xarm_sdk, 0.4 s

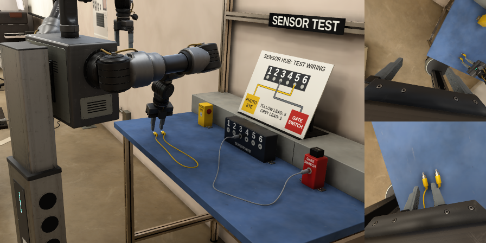R 461 45 907, 10 33 -94, 96 -29 0, 30. L 513 387 1234, 0 0 -100, 0 -100 0, 110. Base. Camera -560 -1304 1478, 62 72 -31, 76 -65 2
right.set_servo_cartesian([460.9, 45.1, 907.5, -179.9, -20.0, 73.1])
right.set_gripper_position(231)
left.set_servo_cartesian([513.4, 387.5, 1234.4, 180.0, 0.0, 0.0])
left.set_gripper_position(850)
base.move(0.0, 0.0, 0.0)

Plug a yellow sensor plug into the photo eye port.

right.set_servo_cartesian([466.3, 58.3, 878.1, -180.1, -20.1, 73.1])
left.set_servo_cartesian([513.2, 386.8, 1234.7, 180.0, 0.0, 0.0])
base.move(0.1, 0.0, 0.0)
